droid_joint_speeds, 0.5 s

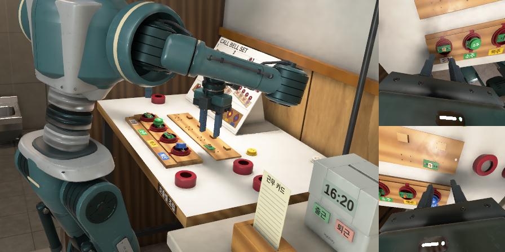R joints 72 43 -89 120 -106 87 -107, 363 -139 87, 0 0 -100, 7 -100 0, 42. L joints 88 49 -100 119 83 -80 26, 387 180 117, 0 0 -100, -69 -72 0, 36. Torso joints 464. Base. Camera -546 -920 575, 67 64 -37, 71 -70 7

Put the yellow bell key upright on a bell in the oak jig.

[-0.02, 0.02, 0.10, -0.71, 0.07, -0.13, -0.09, 0.62, 0.00, 0.00, 0.00, 0.00, 0.00, 0.00, 0.00, 0.68, 0.000, 0.000, 0.000, 0.000]
